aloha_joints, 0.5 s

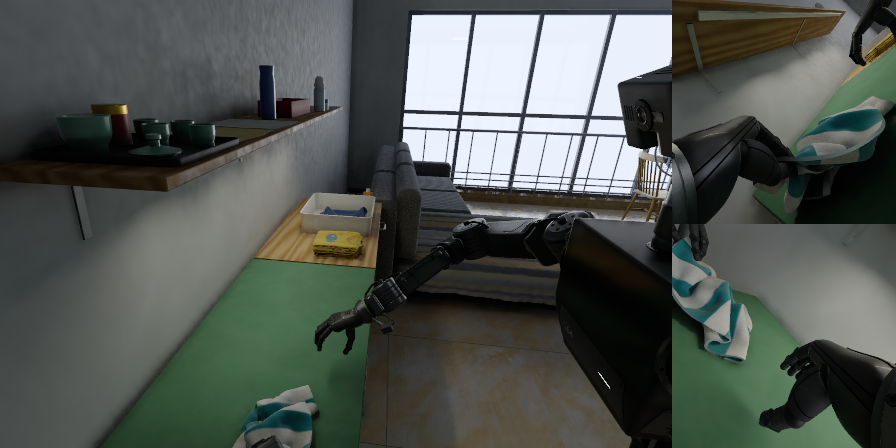R joints 47 62 -76 101 19 -30 60, 558 -263 863, 26 7 -96, 94 23 26, 57, tips 13 4 104, 18 74 106, 3 74 105, -10 75 102, -23 76 91. L joints 49 31 -77 69 24 8 34, 637 55 857, 46 -44 -77, -55 54 -63, 0, tips 12 -30 105, 18 -42 106, 3 -42 107, -10 -38 103, -23 -40 92. Torso joints 765. Base. Camera 452 521 1500, 12 -93 -35, -99 -14 2
[0.856, 0.538, -1.337, 1.196, 0.427, 0.146, 0.589, 0.00, 0.012, -0.030, 0.105, 0.018, -0.042, 0.106, 0.003, -0.042, 0.107, -0.010, -0.038, 0.103, -0.023, -0.040, 0.092, 0.826, 1.078, -1.318, 1.768, 0.338, -0.526, 1.039, 0.71, 0.013, 0.004, 0.104, 0.018, 0.074, 0.106, 0.003, 0.074, 0.105, -0.010, 0.075, 0.102, -0.023, 0.076, 0.091, 0.765, 0.000, 0.000, 0.000]

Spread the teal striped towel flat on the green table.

[0.886, 0.668, -1.221, 1.614, 0.437, -0.385, 0.661, 0.00, 0.020, -0.076, 0.074, 0.014, -0.015, 0.090, 0.005, -0.026, 0.098, -0.010, -0.038, 0.103, -0.024, -0.041, 0.092, 0.826, 1.078, -1.319, 1.768, 0.338, -0.527, 1.038, 0.71, 0.013, 0.004, 0.104, 0.018, 0.074, 0.106, 0.003, 0.075, 0.105, -0.010, 0.075, 0.102, -0.023, 0.077, 0.092, 0.765, 0.000, 0.000, 0.000]
